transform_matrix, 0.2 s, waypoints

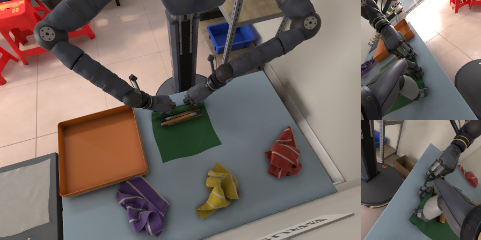R 338 -230 16, -10 0 -99, -1 100 0, 40, tips 15 19 124, 24 75 125, 6 74 125, -10 41 66, -21 39 59. L 336 -75 16, -10 0 -99, -1 100 0, 40, tips 15 -19 124, 23 -74 126, 7 -74 125, -10 -40 66, -21 -39 60. Base. Camera 829 -262 847, -44 10 -89, 28 96 -3
right matrix: -0.995 -0.007 -0.103 0.338 -0.007 1.000 -0.003 -0.230 0.103 -0.002 -0.995 0.016; gripper: 0.040; thumb: 0.015 0.019 0.124; index: 0.024 0.075 0.125; middle: 0.006 0.074 0.125; ring: -0.010 0.041 0.066; little: -0.021 0.039 0.059
left matrix: -0.995 -0.006 -0.101 0.336 -0.005 1.000 -0.004 -0.075 0.101 -0.003 -0.995 0.016; gripper: 0.040; thumb: 0.015 -0.019 0.124; index: 0.023 -0.074 0.126; middle: 0.007 -0.074 0.125; ring: -0.010 -0.040 0.066; little: -0.021 -0.039 0.060
base: 0.000 0.000 0.000

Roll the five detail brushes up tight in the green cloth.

right matrix: -0.995 -0.007 -0.103 0.337 -0.007 1.000 -0.003 -0.232 0.103 -0.002 -0.995 0.014
left matrix: -0.996 -0.012 -0.091 0.334 -0.013 1.000 0.002 -0.075 0.091 0.003 -0.996 0.012; middle: 0.007 -0.074 0.126; ring: -0.010 -0.041 0.065; little: -0.021 -0.038 0.059
